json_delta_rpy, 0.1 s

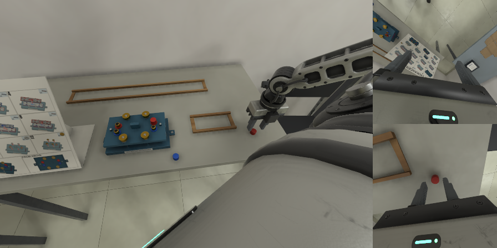R 229 -466 862, 0 0 -100, -47 -88 0, 40. L 411 368 1353, 0 0 -100, 0 100 0, 110. Base. Head -36 52. Camera 101 -44 1329, 50 -36 -79, -59 -81 0

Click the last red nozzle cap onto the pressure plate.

{"right": {"position": {"x": -0.5, "y": -0.1, "z": -6.1}}}
